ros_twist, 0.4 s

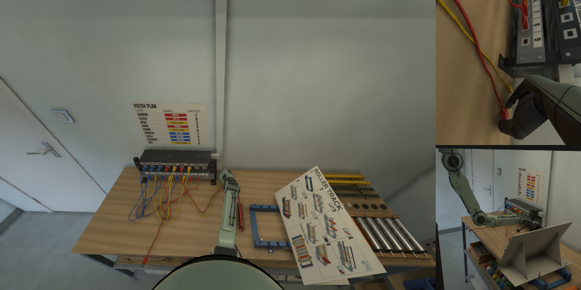R 756 -91 18, 48 -51 -72, 73 69 0, 17, tips 20 31 149, 20 81 150, 8 53 90, -14 48 80. Base. Head 0 41. Camera 114 1 902, 75 0 -66, 0 -100 0

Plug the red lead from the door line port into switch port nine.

twist: {linear: {x: 0.000, y: -0.001, z: -0.003}, angular: {x: 0.00, y: 0.00, z: 0.00}}
gripper: {position: 0.010}
thumb: {thumb_x: -0.001, thumb_y: 0.012, thumb_z: 0.000}
index: {index_x: 0.000, index_y: -0.012, index_z: 0.000}
middle: {middle_x: 0.000, middle_y: 0.000, middle_z: 0.000}
ring: {ring_x: 0.000, ring_y: 0.000, ring_z: 0.000}
cmd_vel: {linear: {x: 0.000, y: 0.000}, angular: {z: 0.000}}
head: {pan: 0.00, tilt: 0.00}
